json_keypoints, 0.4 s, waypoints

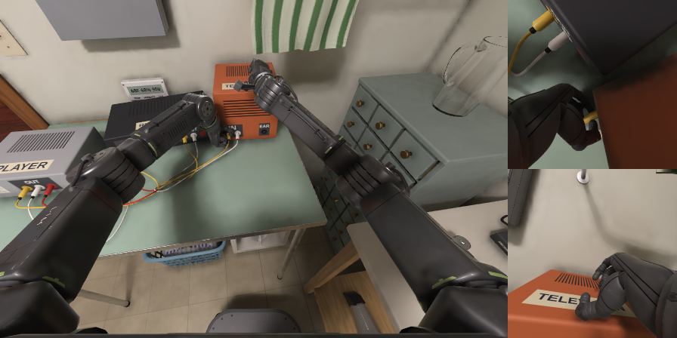R 765 19 227, 65 44 -61, 75 -24 62, 18, tips 18 16 90, 14 58 91, 5 37 62, -8 34 55, -18 33 50. L 697 86 35, 41 -74 -54, 13 -54 83, 5, tips 11 -27 89, 16 -51 93, 6 -38 53, -9 -36 47, -18 -35 43. Base. Head 0 50. Camera 130 1 527, 64 0 -77, 0 -100 0
{"right": {"points": [686.8, -33.6, 300.3, 751.0, 23.8, 214.6, 779.7, 14.5, 238.4], "thumb": [18.0, 16.2, 89.7], "index": [14.4, 57.6, 91.3], "middle": [4.8, 36.9, 62.2], "ring": [-8.0, 33.6, 55.1], "little": [-17.8, 32.9, 49.9]}, "left": {"points": [648.2, 174.5, 99.8, 698.9, 79.5, 45.6, 695.8, 92.7, 25.1], "thumb": [11.4, -27.2, 89.5], "index": [15.6, -50.9, 92.8], "middle": [5.6, -37.9, 53.0], "ring": [-8.9, -36.5, 46.7], "little": [-18.4, -35.3, 42.7]}, "base": [0.0, 0.0, 0.000], "head": [-0.002, 0.873]}

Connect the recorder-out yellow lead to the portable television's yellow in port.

{"right": {"points": [686.2, -34.6, 304.6, 752.1, 22.5, 220.2, 778.5, 13.8, 242.6], "thumb": [14.8, 20.5, 89.9], "index": [14.4, 57.5, 91.3], "middle": [4.7, 37.0, 62.4], "ring": [-8.1, 33.5, 54.5], "little": [-17.5, 33.0, 49.2]}, "left": {"points": [647.7, 173.6, 100.2, 699.2, 75.8, 50.2, 694.8, 94.6, 21.1], "thumb": [13.3, -21.2, 90.5], "index": [14.3, -58.9, 90.9], "middle": [5.6, -37.9, 58.0], "ring": [-8.8, -34.1, 53.3], "little": [-18.2, -32.8, 48.1]}, "base": [-0.2, 0.0, 0.000], "head": [0.000, 0.872]}
